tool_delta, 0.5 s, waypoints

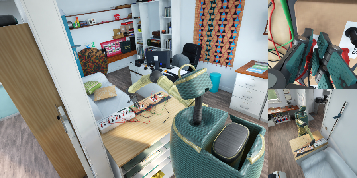R -96 1054 1494, 28 96 7, -29 1 96, 11. Base. Camera 1954, -6 48 88, 99 13 0

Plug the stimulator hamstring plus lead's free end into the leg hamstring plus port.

R501500505500500500489 B500500500
